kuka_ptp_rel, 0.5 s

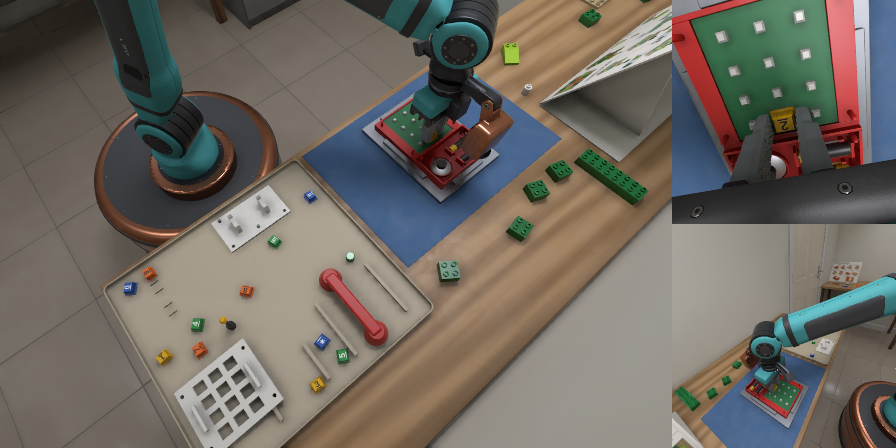R joints -18 10 101 0 70 34, 702 212 44, 0 -1 -100, 26 97 -1, 22. Camera 846 -274 646, -27 33 -91, 81 59 -3

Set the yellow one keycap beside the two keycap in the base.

PTP_REL {A1 5.72, A2 -4.22, A3 0.50, A4 0.30, A5 3.64, A6 3.40}
